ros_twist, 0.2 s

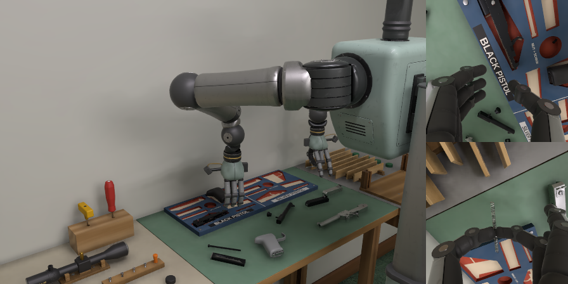R 536 -345 64, -3 -1 -100, -94 34 3, 0, tips 0 -12 128, 23 78 145, 0 5 130, -23 83 143. L 480 169 89, 2 0 -100, 89 -46 2, 34, tips 0 27 145, 23 -25 146, 0 -25 146, -23 -25 146. Base. Camera -533 1021 739, 75 -58 -32, -61 -79 0

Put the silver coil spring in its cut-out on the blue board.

right_twist: {linear: {x: -0.074, y: 0.266, z: -0.003}, angular: {x: -0.03, y: 0.37, z: 0.78}}
right_gripper: {position: 0.000}
right_thumb: {thumb_x: 0.000, thumb_y: 0.000, thumb_z: 0.000}
right_index: {index_x: 0.000, index_y: 0.000, index_z: 0.000}
right_middle: {middle_x: 0.000, middle_y: 0.000, middle_z: 0.000}
right_ring: {ring_x: 0.000, ring_y: 0.000, ring_z: 0.000}
left_twist: {linear: {x: -0.121, y: -0.287, z: -0.017}, angular: {x: 0.02, y: 0.03, z: -1.79}}
left_gripper: {position: 0.034}
left_thumb: {thumb_x: 0.000, thumb_y: 0.000, thumb_z: 0.000}
left_index: {index_x: 0.000, index_y: 0.000, index_z: 0.000}
left_middle: {middle_x: 0.000, middle_y: 0.000, middle_z: 0.000}
left_ring: {ring_x: 0.000, ring_y: 0.000, ring_z: 0.000}
cmd_vel: {linear: {x: 0.000, y: 0.000}, angular: {z: 0.00}}
